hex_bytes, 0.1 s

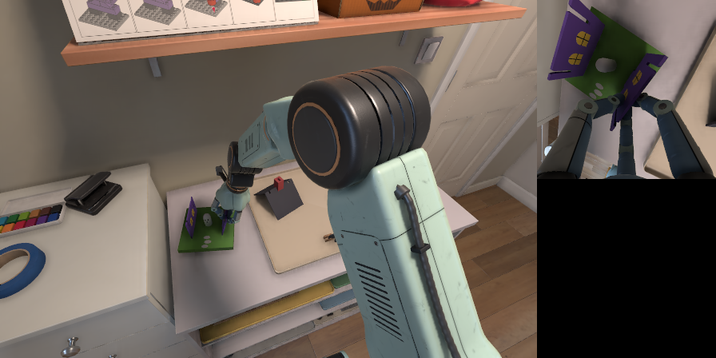R -127 596 443, -30 95 5, 95 29 10, 3, tips 0 -11 147, 8 5 146, -7 4 146. Base. Camera 676, 0 70 71, 100 0 0

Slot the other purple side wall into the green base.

8037C480A73E7FB7F0FFF800800800800800800800800800800800800
